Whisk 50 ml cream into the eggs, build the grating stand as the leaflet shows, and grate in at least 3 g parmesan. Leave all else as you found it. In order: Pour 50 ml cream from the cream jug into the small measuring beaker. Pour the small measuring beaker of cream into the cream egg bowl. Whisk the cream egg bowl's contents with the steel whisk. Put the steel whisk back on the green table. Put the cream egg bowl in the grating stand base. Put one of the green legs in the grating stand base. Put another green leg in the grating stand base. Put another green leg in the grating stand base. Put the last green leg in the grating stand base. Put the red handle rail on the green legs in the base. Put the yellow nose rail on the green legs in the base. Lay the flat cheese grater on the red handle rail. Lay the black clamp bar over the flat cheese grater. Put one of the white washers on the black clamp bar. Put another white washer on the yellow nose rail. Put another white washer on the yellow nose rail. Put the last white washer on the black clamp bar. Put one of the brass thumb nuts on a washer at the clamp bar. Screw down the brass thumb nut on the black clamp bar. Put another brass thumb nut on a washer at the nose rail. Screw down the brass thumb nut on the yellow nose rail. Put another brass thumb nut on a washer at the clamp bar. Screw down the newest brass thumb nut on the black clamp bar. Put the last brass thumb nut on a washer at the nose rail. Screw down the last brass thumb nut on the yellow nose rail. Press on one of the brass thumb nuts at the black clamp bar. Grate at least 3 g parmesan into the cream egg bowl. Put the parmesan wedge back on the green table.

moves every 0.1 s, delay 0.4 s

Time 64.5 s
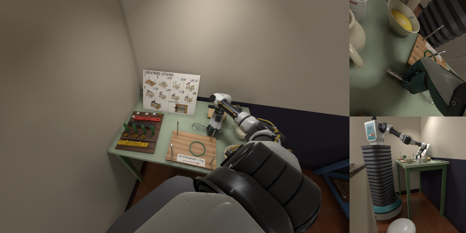C549 R568669364495599512473510404008t515532625i522555626m504556625r488555622l472550610e585598308 E464549

R499477499499502499500
R497464499498505499500
R493457499496508499500
R487449500494512499500
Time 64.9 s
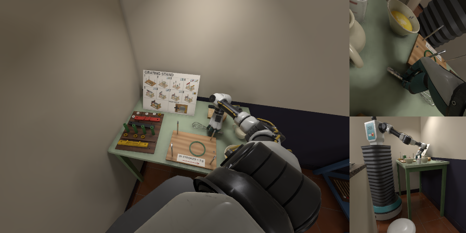C549 R568668364495599512473510404008t516532625i521555626m504555625r487554622l472550610e585598308 E464549

R480445499493516499500
R473446498492518499500
R469450496492519499500
R464455495491519500500
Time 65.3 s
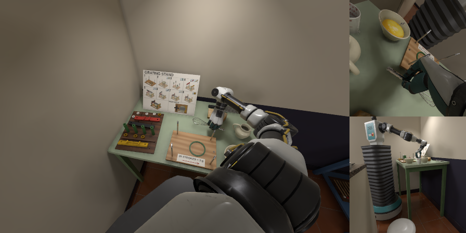C549 R566656364497600509467507406008t516532625i521555626m504555625r487554622l472550610e590590309 E464549

R462459494491519500500t501519494m500496498r501497499
R459463492490518500500
R457467491489518499500
R456471490487517498500
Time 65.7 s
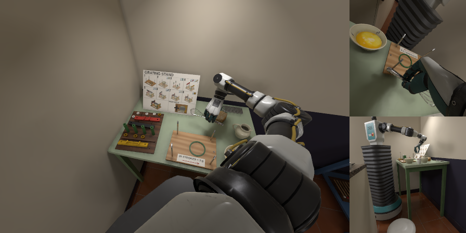C549 R555635363499600498443498418008t516532625i521555626m504555625r487554622l472550610e594576313 E464549

R455474489486515498500
R455476488485514497500
R455479487485514497500
R456482487484513496500
